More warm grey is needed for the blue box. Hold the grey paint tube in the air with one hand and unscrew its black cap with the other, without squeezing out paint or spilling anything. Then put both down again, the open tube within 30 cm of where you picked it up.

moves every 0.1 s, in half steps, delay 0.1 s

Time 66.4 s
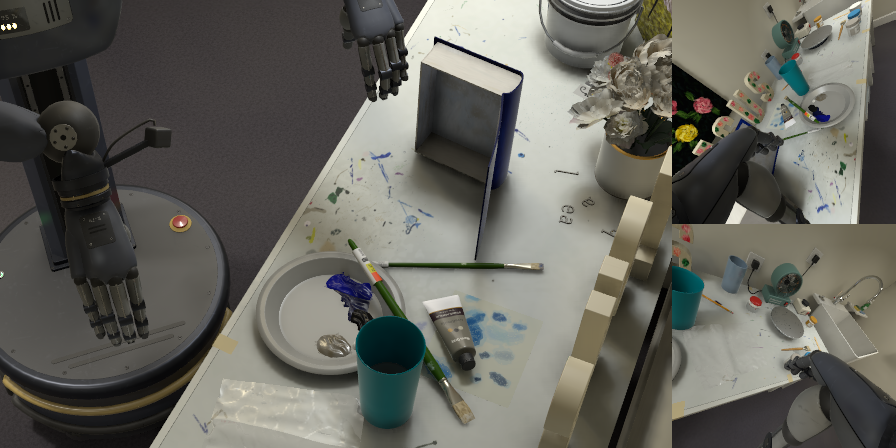C551 R432788451500600500535500406096t515488623i521606624m504606625r487607622l472604602e342734476 L507790556500600500465500594096t515512623i521394624m504394625r487393622l472396602e490798633

hold
Rm500498500
Ri498500500m500481499r500489501l500498501
Ri496500500m500456485r500458494l502476507
Ri495500500m502444462r502436467l506446496
R500500500m502458456r503448447l507438468
Ri498500500m502481468r502475456l504461454
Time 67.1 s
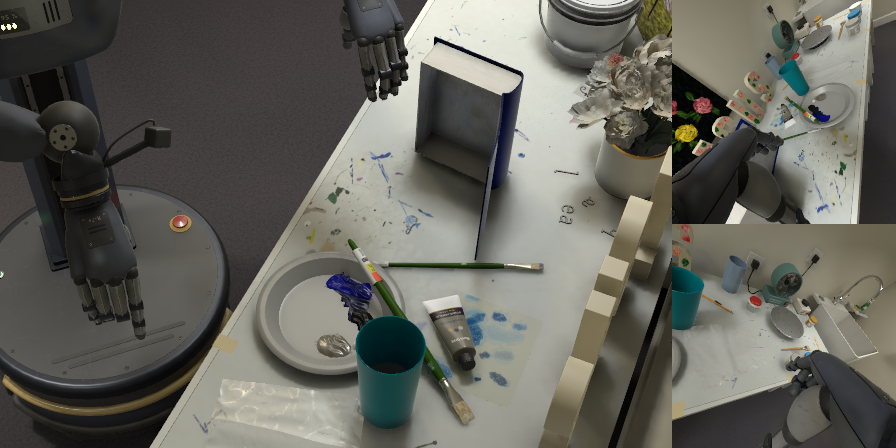C551 R431788451500600500535500406076t515488623i517605624m505553601r488551604l476564606e342734476 L507790556500600500465500594096t515512623i521394624m504394625r487393622l472396602e490798633

Rl502488462
Rm500498493
Rm500500495r500501495l501500494 Lt500499500i500501500m500501500r500501500l500501500
Rr500500498l500500498 L500504484500496500500t500491501i500509501m500509500r500509500l500507504
Rr500500498 L498510459498490501500t500489501i500513501m500512500r500512500l500508504
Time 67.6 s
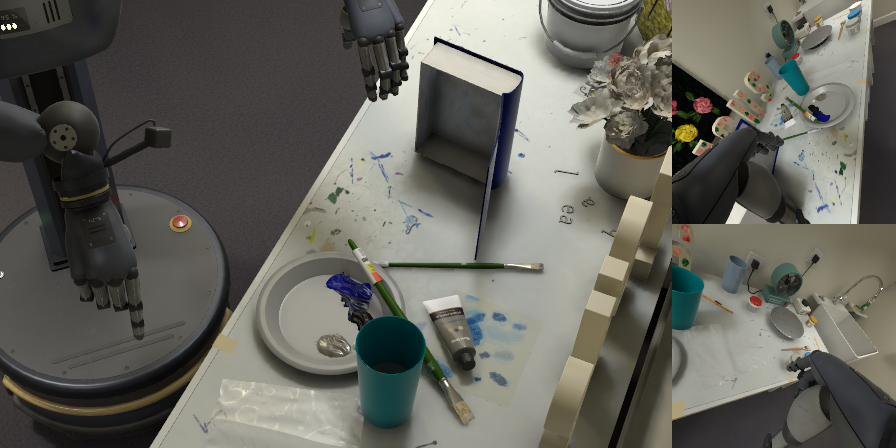C551 R432788451500600500535500406072t515488623i516605624m506543575r490540569l479539560e342734476 L507790556500600500465500594096t515511623i521396625m504394625r487394622l472397603e490798633

Rr500500498 L498514431497482502500t500485501i500514501m500512500r500512500
Rr500500498 L496520409497472502500t500487500i500512500m500512500r500512500l501507503
L498524401495466503500t500487500i500511500m500512500r500512500l501508503
Rr500501499 L499522402495464503500t500494500i500504500m500511500r500510500l500512503
L499520409495464503500t500495500i500504500m500505500r500505500l500508501
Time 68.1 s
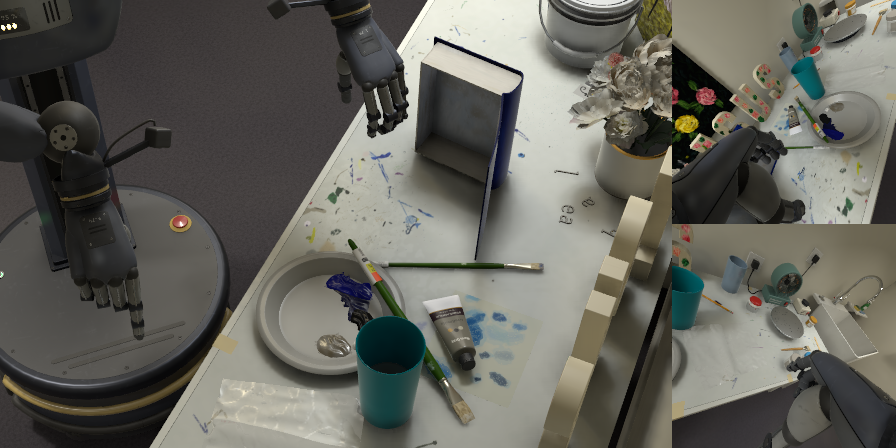C551 R432788451500600500535500406072t515488623i516605624m506544574r490539567l478539560e342734476 L506795535498600497445501584061t515491624i521416626m504414625r488414622l473409608e500789627

L501516429494470501500t500496500m500500499r500503500l500505500e551398464
L505512450494476501500t500486499i500508500m500501500e536412474
L508510463495480503500t500497500i500502500m500502500e523446472
L509508464497480502500t500503500i500499500m500502501e514496457
L508508463497480502500i500497500e504542449
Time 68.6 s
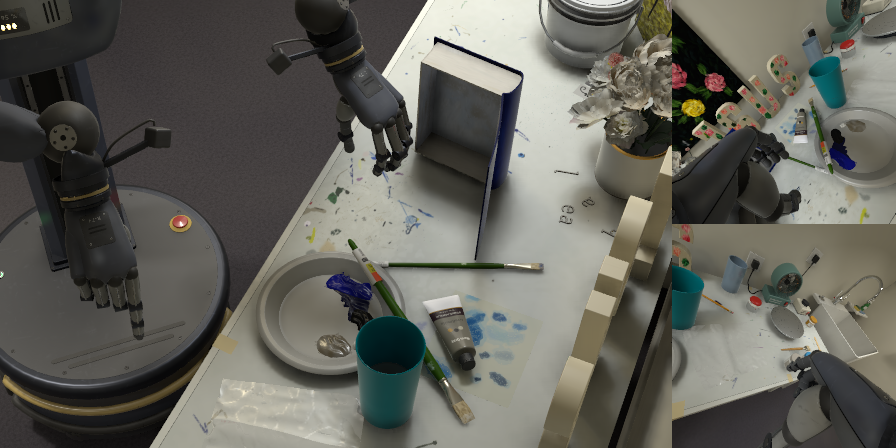C551 R431788451500600500535500406072t515488623i516605624m506544574r490540566l478539560e342734476 L508799518497600493425502566049t515483624i521420626m504419625r488418622l473416609e512767615

L510514447497474502500e495578421
L521522427495462503500
L531524409493454504500
L539526406493450504500
L549526412493450504500
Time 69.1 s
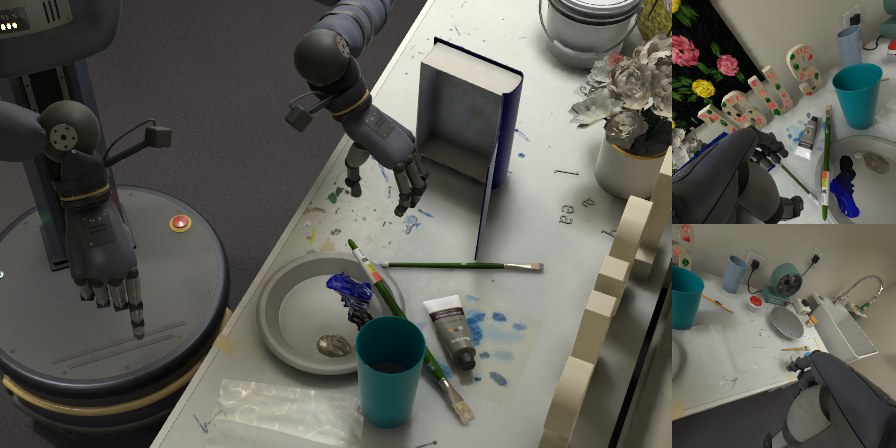C551 R432788451500600500535500406072t515488623i516605624m506544574r490540566l478539560e342734476 L513804501496599488409501541054t515488624i521419626m504419626r488418622l473416609e509784594

L561526416493450504500
L573528416493448504500
L580534416493450504500
L578538420494456501500
L571540431496464500500
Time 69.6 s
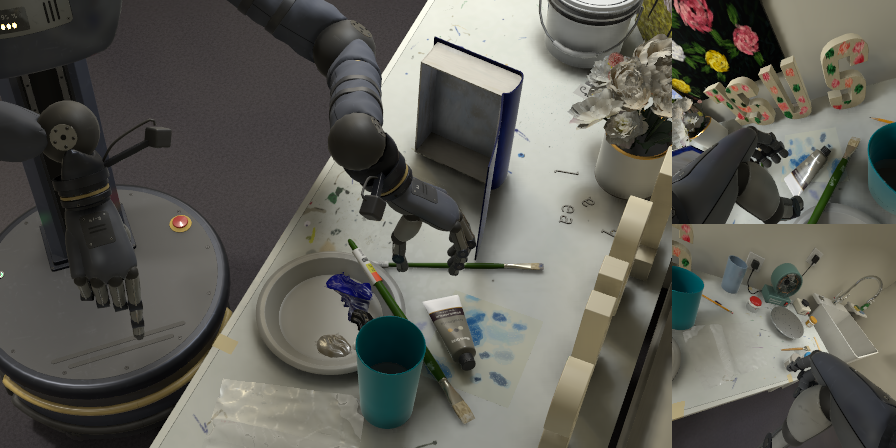C551 R432788451500600500535500406072t515488623i516605624m506544574r490540566l478539560e342734476 L531811477498598481400498497054t515488624i521419626m504419626r488418622l473416609e500790565

L553540449496472500500
L535540469496482500500
L521532488497490499500
L511518498
hold
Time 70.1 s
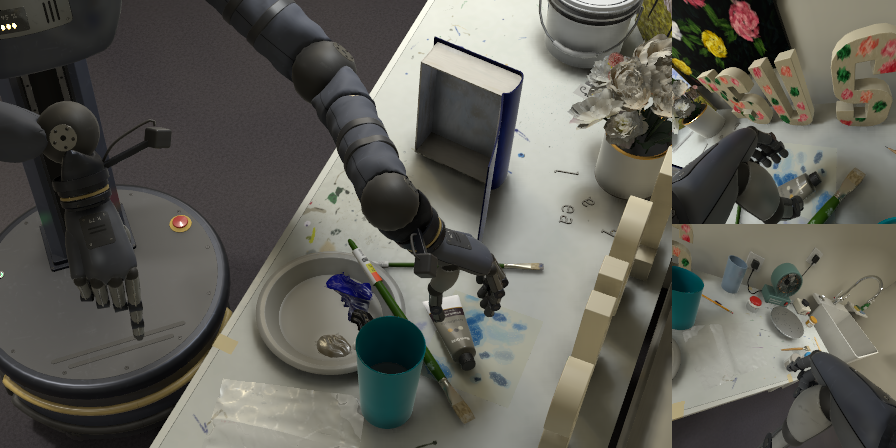C551 R432788451500600500535500406072t515488623i516605624m506544574r490540566l478539560e342734476 L541820467501598479402497478054t515488624i521419626m504419626r488418622l473416609e493786549

hold
hold
L501520502
L499544503
L498564501
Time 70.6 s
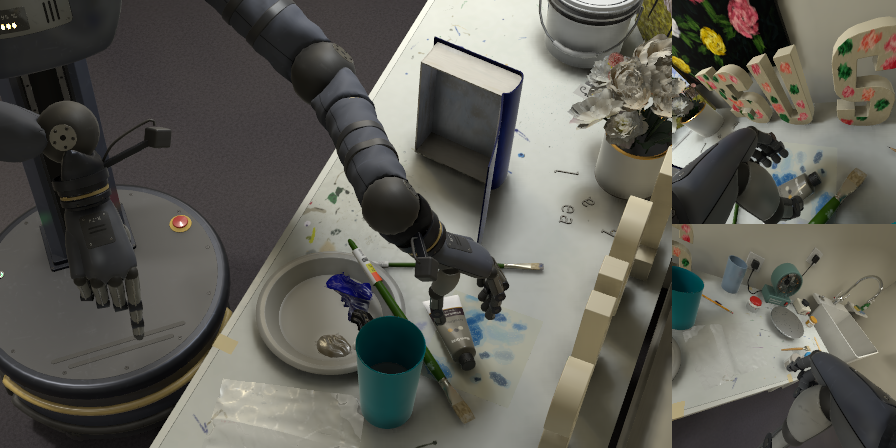C551 R431788451500600500535500406072t515488623i516605624m506544574r490540566l478539560e342734476 L541823467502598479402497478054t515488624i521419626m504419626r488418622l473416609e493787549

L500568500
L501562502
L498552501
L498538501
L500524500
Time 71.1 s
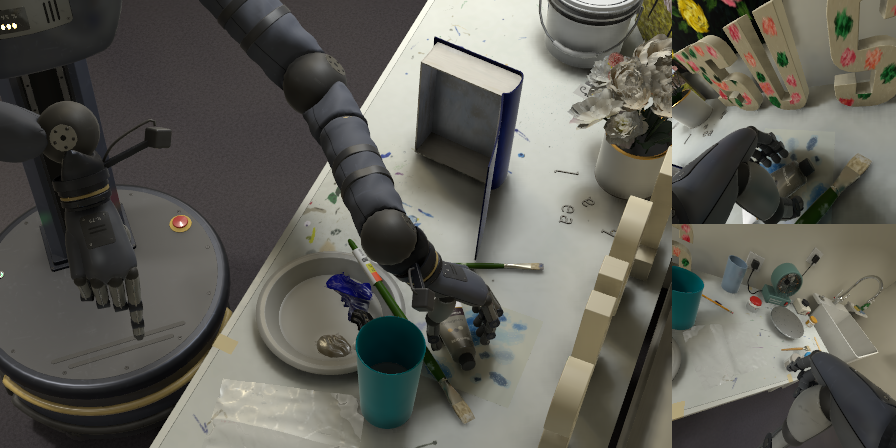C551 R432788451500600500535500406072t515488623i516605624m506544574r490540566l478539560e342734476 L541839467501598479402497478054t515488624i521419626m504419626r488418622l473416609e489792549

L500512500
hold
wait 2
Rt500508501i499492501 Lt500494500i500505500m500506500r500505500l500505500
Rt500512501i499489501
Rt500513501i500488501 Li500505500m500506500r500505500l500505500
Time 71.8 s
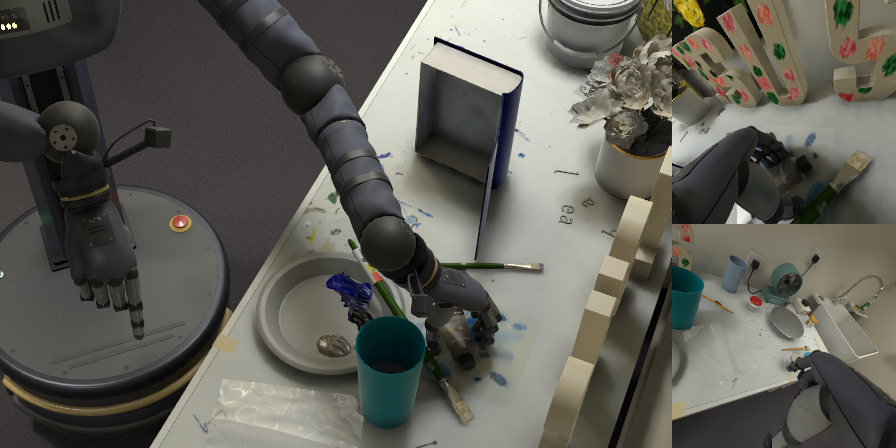C551 R432788451500600500535500406069t515489623i515603624m506544574r490540566l478539560e342734476 L541842467502598479402497478052t515487624i521419626m504420626r488419622l473417609e489793549

Rt500512500i500487500 Lt500496500i500506500m500506500r500505500l500505500
Rt500513500i500487500 Lt500496500i500506500m500506500r500505500l500505500
Rt500513500i500487500 Li500506500m500506500r500505500l500505500
Rt500513500i500487500 Lt500496500i500506500m500506499r500505500l500505500
Rt500511500i500489500 Lt500501500i500506500m500501499r500505500l500505500
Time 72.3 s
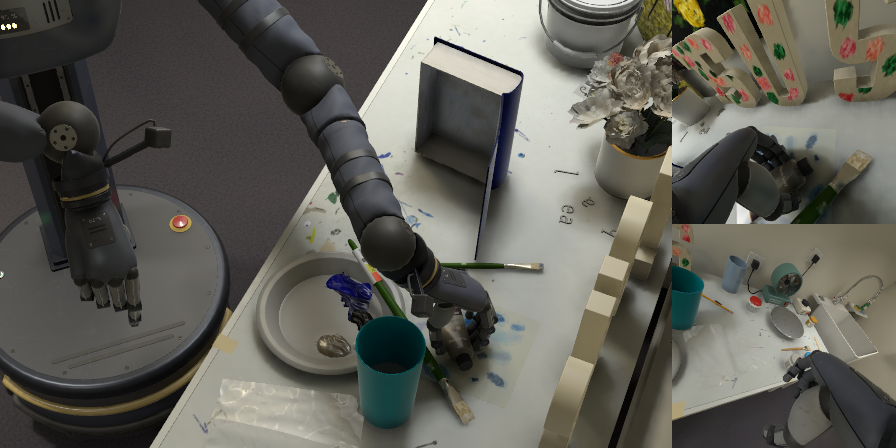C551 R432788451500600500535500406038t515510624i515582625m506544574r490540566l478539560e342734476 L541842467502598479402497478036t515480624i521429626m504429626r488427622l473426609e489793549

Rt500509500i500495500 Li500506500r500501500l500505500
Rt500501500i500496500 Lt500493499i500503499m500502499r500501500l500507500
Rt500502500i500498500 Lt501482497i500505498m500505499r500502499
Ri500496500 Lt502473493i500510496m500508498r500504499
Rt501511498i501489498m500500498r500500498l501500498 Lt501474493i499512496
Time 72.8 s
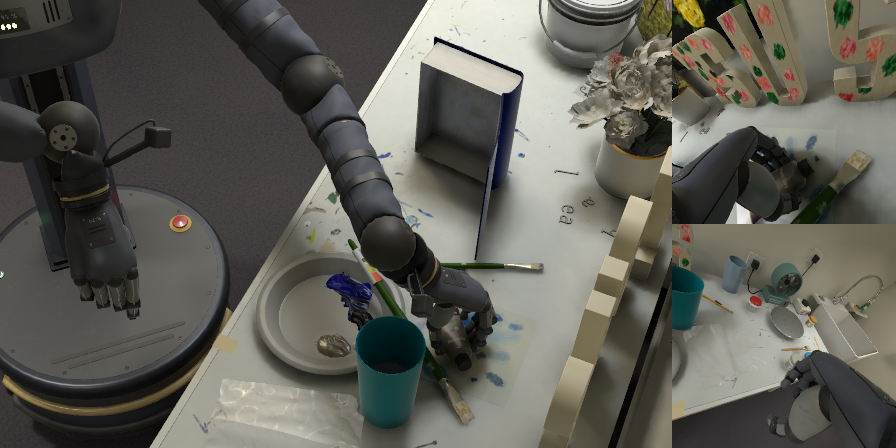C551 R432788451500600500535500406022t515520624i515572625m506544574r490540566l478539560e342734476 L541842467502598479402497478032t516479624i521433625m504431625r487430622l472435609e489793549

Rt500504499i500496499m501500500r501500500l501500500 Li499513496m500508498l500501500
R500496504501512497500t500499500i500503500m500500501r500500501 L500494500
R503490512501532495500r500500501l500500501 L500484500i500513497r501504499
R508484521503552493500 L498468501m501508498
R510482524504572491500 L498454504
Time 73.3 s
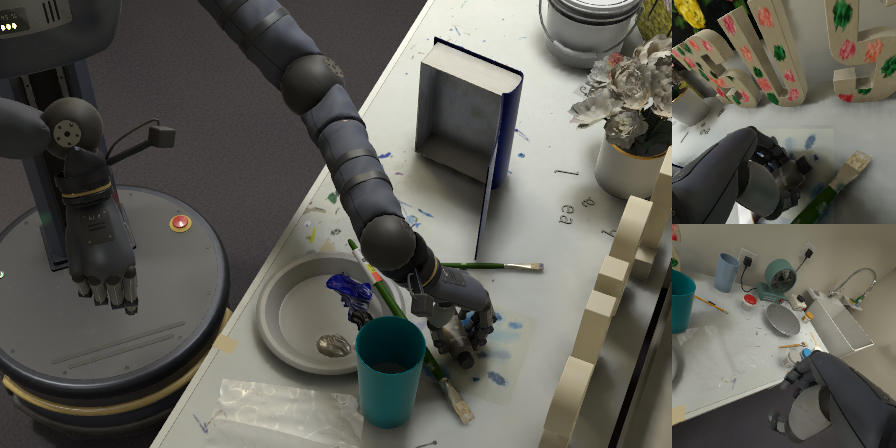C551 R432787452502600500525500403018t515523624i516570625m506543574r490540566l479539560e343733476 L541840467502598479402497478029t516476624i521433625m504433625r487432621l472437609e489793549

R511480526507586489500 L492438507498504501500
R508480525510596489500 L485428509495508499500
R507482524514600489500 L475426513489514497500e530504545
R507484524516602488500 L465430519485522498500e533510562
R506486522519600489500 L454438525480528498500e530516573
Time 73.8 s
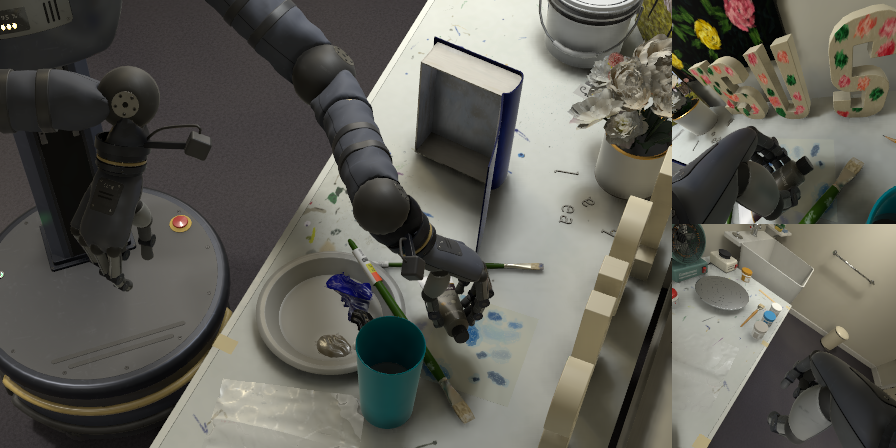C551 R435782458513599503449509415020t515522624i516572625m506544575r490540566l479539560e361732482 L538824469501597475401497484028t516477624i521434625m504433625r488432621l472437609e494792555

R508486521522600489500e558498535 L445450529476530496500e525520583
R508488521524600490500e554492535 L440462532476532496500
R507486519527598491500e546490533 L438474533476534496500
R507488519532598490500e536488529 L439480530475534497500
R509490518533598489500e527492521 L438484526474534495500
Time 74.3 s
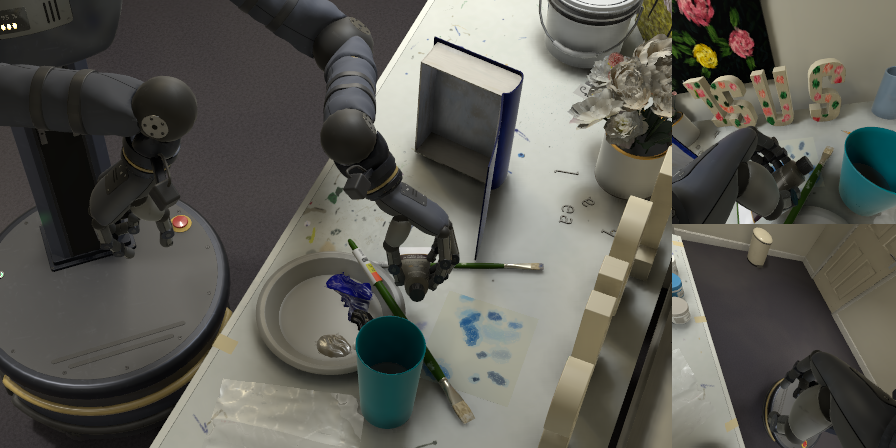C551 R438779464526596505404527492020t515522624i516572625m506544575r490540566l479539560e376732491 L524812476496590456401501512028t516477624i521434625m504433625r488432621l472437609e500797577

R510490517534596491500e511506507 L438484521474534495500
R511492519539594491500e488516484 L437484519475534497500
R510494520541594491500 L437484515475534497500
R509496518544592492500 L437486512476532496500
R511498519547592493500 L437484508475532494500
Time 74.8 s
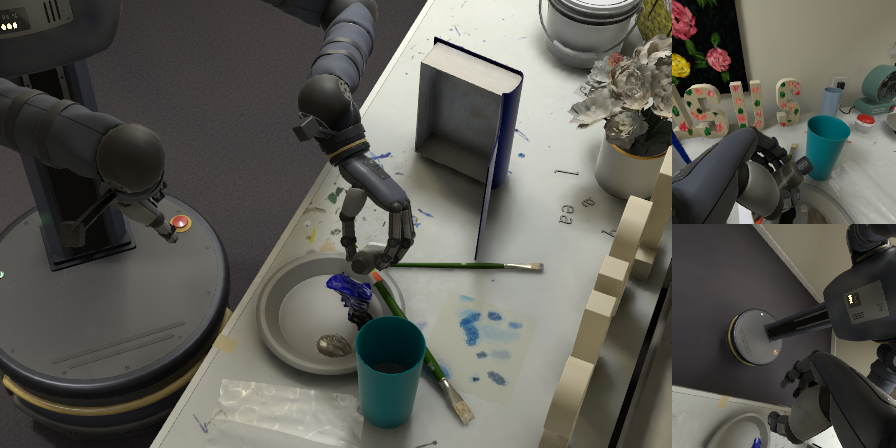C551 R441776469539592506439521577020t515522624i516572625m506544575r490540566l479539560e375733490 L507807481483577439409512540028t516477624i521434625m504433625r488432621l472437609e502798597

R514500519551592492500 L436484506474534495500
R516502518553590491500 L433486505475534497500
R516504518554588493500 L432484504475534497500t499478494m500508497r500502500
R519508519557586494500 L429482499475532494500
R520514518559586493500e398540478 L425482496475530494500
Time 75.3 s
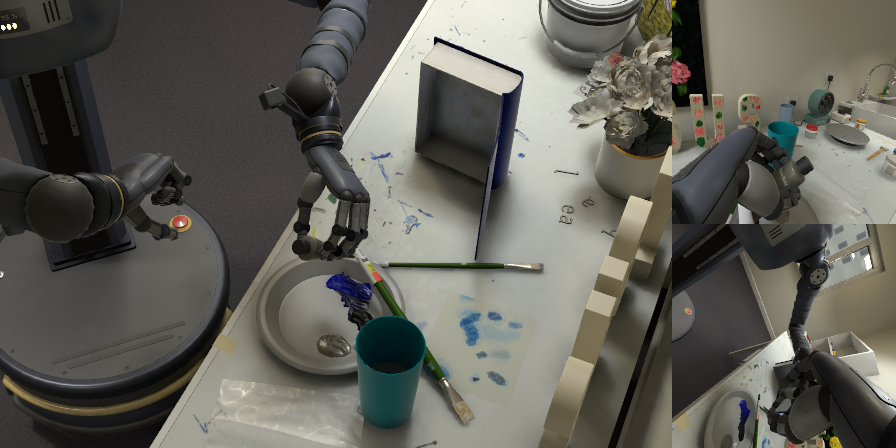C551 R446776474551586509517479596020t515522624i516572625m506544575r490540566l479539560e349742476 L488803482466563431426527561028t516477624i521434625m504433625r488432621l472437609e501798609

R521520515557580494500 L428484497479526496500
R519522512552570494500 L435484497485522498500
R518520510544556495500 L449488496487518498500
R514518508531542497500 L462490495492512498500
R509512504520526498500 L477494497496506500500
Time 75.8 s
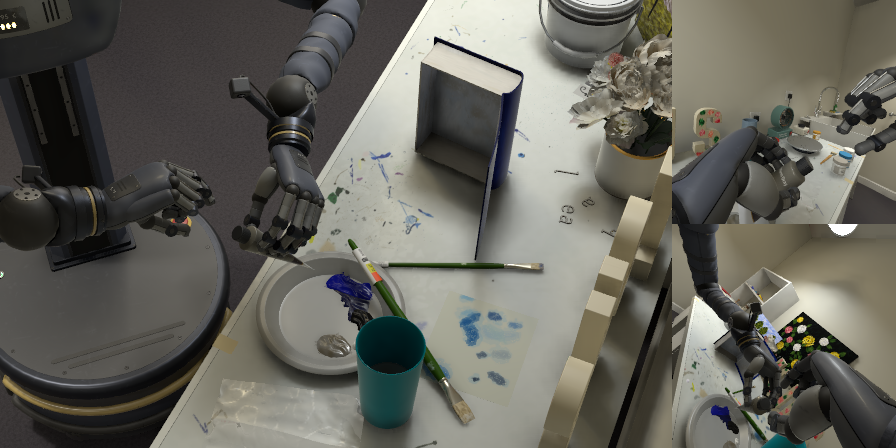C551 R452781477561578512567441545020t515522624i516572625m506544575r490540566l479539560e331751473 L470798481452553430442542570028t515477624i521434625m504433625r488432622l472437609e498801609

hold
hold
hold
hold
R507510503
R512522504499500498500
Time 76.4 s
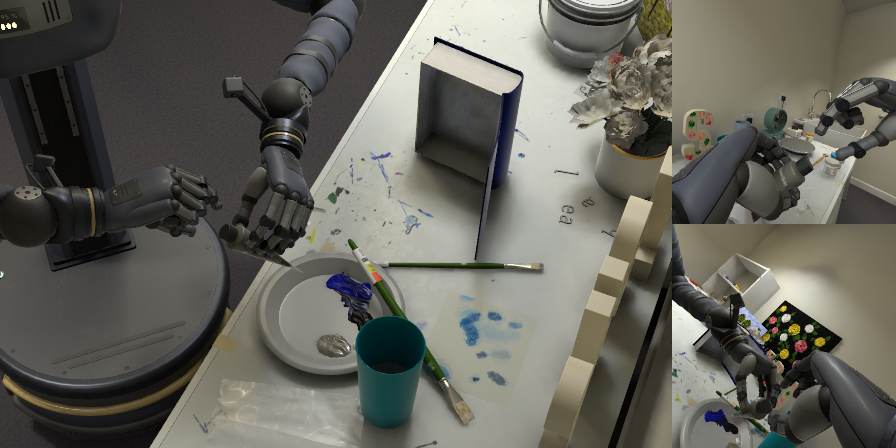C551 R453782478563576511570437532020t515522624i516572625m506544575r490540566l479539560e329753473 L467798481450551430444543571028t515477624i521434625m504433625r488432622l472437609e498802608

R518532506500502496500
R519534505500502496500
R519530505
R518524503501500497500
R515518502
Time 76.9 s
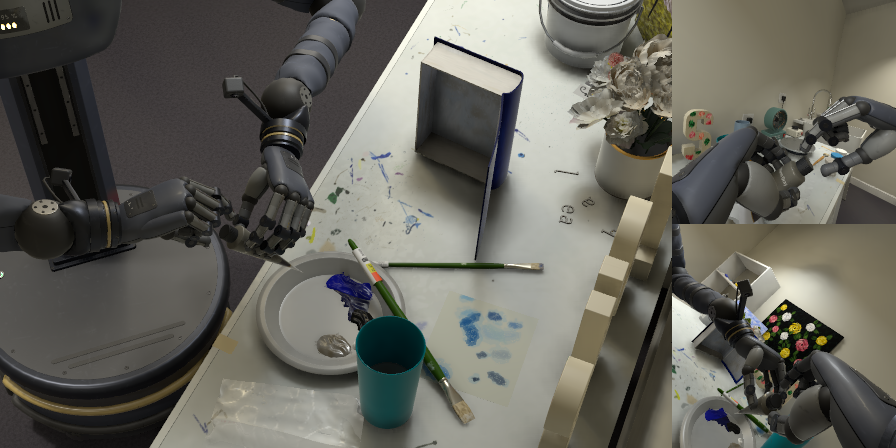C551 R458790479565575511569435532020t515522624i516572625m506544575r490540566l479539560e333759473 L467798481450551430444543571028t515477624i521434625m504433625r488432622l472437609e498802608

R511512503
hold
R500502500 L498498501
hold
hold
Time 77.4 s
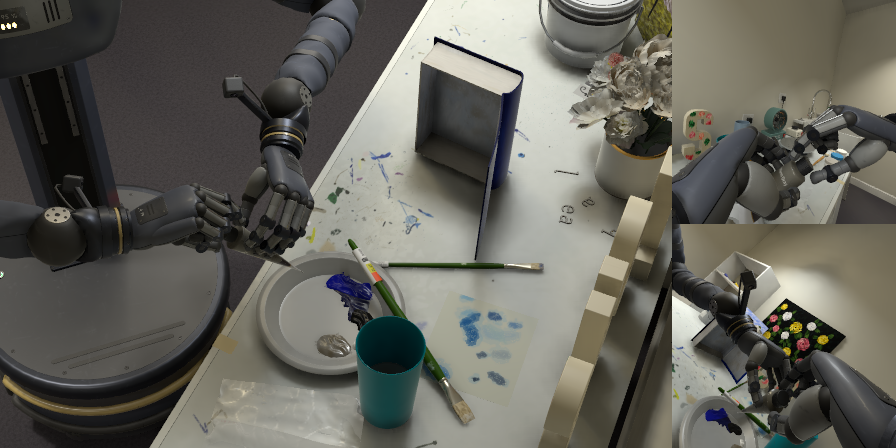C551 R460793479566574511569435532020t515522624i516572625m506544575r490540566l479539560e335763474 L467797481450551430444543571028t515477624i521434625m504433625r488432622l472437609e498802608

R501498502 Lt501477494m500509496r500503499
R503496501
hold
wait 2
Rt500508500i500493500
R501500502t500512500i500490500
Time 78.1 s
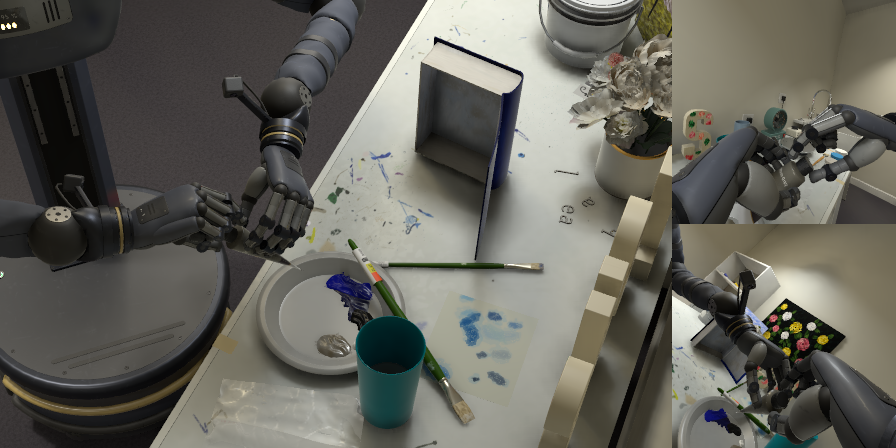C551 R461792479566574511569435532020t515522624i516572625m506543575r490540566l479539560e336762474 L467797481450551430444543571028t516477624i521435625m504434625r488432621l472437609e498802608

Ri500489500
Rt501508498i501492498m500500499r500500499l500500499
Rt502520492i503482492m500500497r500500497l500500498
Rt504533484i506470484l501500497
Rt505536482i506468483m500500497r500500497
